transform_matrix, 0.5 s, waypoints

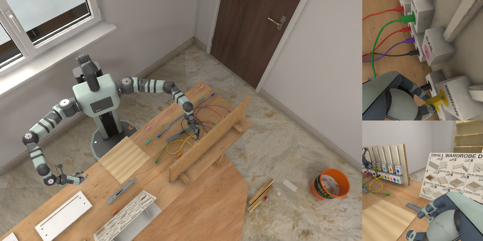R 502 -275 202, -38 69 -62, 87 49 1, 15, tips 12 21 104, 13 59 105, 5 37 62, -8 34 55. L 579 518 141, 75 -31 -58, 27 -66 70, 1, tips 12 -30 104, 13 -49 106, 6 -38 53, -8 -37 47. Base. Camera 1209 -30 1892, -41 26 -88, 46 89 5
right matrix: -0.310 0.873 -0.376 0.502 0.537 0.488 0.688 -0.275 0.784 0.011 -0.620 0.202; gripper: 0.015; thumb: 0.012 0.021 0.104; index: 0.013 0.059 0.105; middle: 0.005 0.037 0.062; ring: -0.008 0.034 0.055
left matrix: 0.602 0.269 0.752 0.579 0.683 -0.661 -0.310 0.518 0.413 0.701 -0.582 0.141; gripper: 0.001; thumb: 0.012 -0.030 0.104; index: 0.013 -0.049 0.106; middle: 0.006 -0.038 0.053; ring: -0.008 -0.037 0.047
base: 0.000 0.000 0.000

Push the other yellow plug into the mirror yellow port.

right matrix: -0.309 0.873 -0.377 0.503 0.537 0.488 0.688 -0.275 0.785 0.010 -0.620 0.201; index: 0.013 0.058 0.105; middle: 0.005 0.036 0.062
left matrix: 0.601 0.266 0.754 0.587 0.683 -0.661 -0.311 0.518 0.415 0.702 -0.579 0.140; gripper: 0.000; thumb: 0.016 -0.052 0.094; index: 0.017 -0.027 0.095; middle: 0.005 -0.037 0.053; ring: -0.008 -0.035 0.047
